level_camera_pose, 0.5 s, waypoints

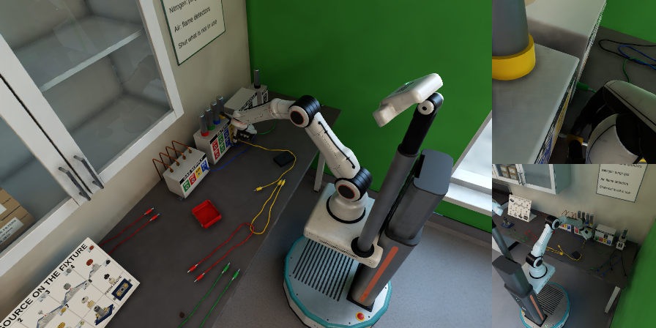R -138 1175 1274, -39 92 2, 54 21 82, 0, tips 21 53 154, 26 79 157, 9 64 89, -15 62 79, -31 60 72. Base. Camera 2049, -5 73 68, 100 7 0
R466794568461592502554521582000t500500500i500500500m500500500r500500500l500500500 B500500500

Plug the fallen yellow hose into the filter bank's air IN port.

R463794570t506518491i504482489m500501498r500502497l499500499
